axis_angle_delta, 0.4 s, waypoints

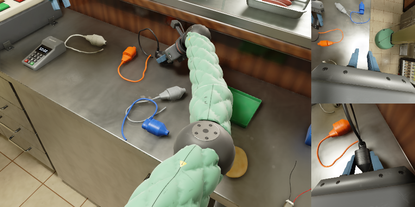R 1084 116 33, 10 68 -73, 99 -15 0, 41. L 809 304 319, -16 -44 -89, -98 17 9, 25. Camera 321 -343 698, 58 38 -72, 55 -84 0

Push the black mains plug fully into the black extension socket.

right position: -0.1 0.0 -0.9; rotation: 0.46 -0.86 0.21 0.2; gripper: 5.8
left position: -0.1 0.0 0.0
